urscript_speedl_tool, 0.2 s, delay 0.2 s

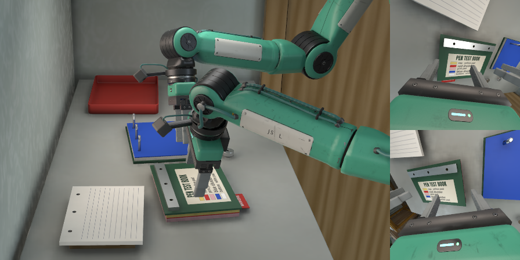R -9 581 1330, 7 93 -35, -18 36 92, 78. L 17 579 1144, -14 93 33, -18 -35 92, 78. Base. Camera 668, 1 39 92, 100 -3 0

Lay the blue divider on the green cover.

speedl(in_tool([-0.072, 0.243, -0.069, -0.48, -0.02, 0.05]), a=5) # right
rq_move(73) # right
speedl(in_tool([0.078, 0.078, -0.013, 0.45, 0.72, 0.15]), a=5) # left
rq_move(74) # left
set_base([0.000, 0.000, 0.00])
